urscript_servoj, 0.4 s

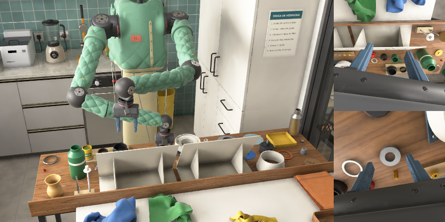R joints 62 23 -104 100 58 -72 -85, 601 39 847, 0 -1 -100, 17 99 0, 66. L joints 76 -3 -67 58 65 -101 40, 919 -209 1232, 0 0 -100, -27 -96 0, 64. Torso joints 933. Base. Camera 2303 -351 2081, -85 20 -48, 23 97 1
servoj([1.0849, 0.4072, -1.8162, 1.7488, 1.0119, -1.2581, -1.4773]) # right
rq_move(102) # right
servoj([1.3302, -0.0553, -1.1771, 1.0041, 1.1368, -1.7634, 0.6964]) # left
rq_move(106) # left
set_torso([0.933])
set_base([0.000, 0.000, 0.0000])

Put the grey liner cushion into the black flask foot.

servoj([1.0803, 0.4034, -1.8163, 1.7406, 1.0104, -1.2536, -1.4784]) # right
set_base([0.000, 0.000, 0.0002])
